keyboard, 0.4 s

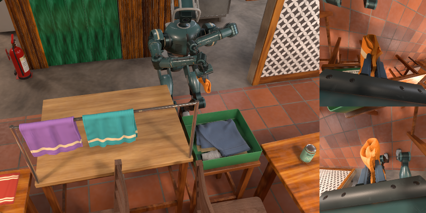R 336 1287 1610, 26 95 18, -93 30 -23, 12. L 309 1287 1734, 36 93 -1, 91 -35 22, 10. Base. Camera 2242, 1 69 72, 100 -1 0

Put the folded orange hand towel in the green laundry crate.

R> x5 L> x4 B 57 24 0.9
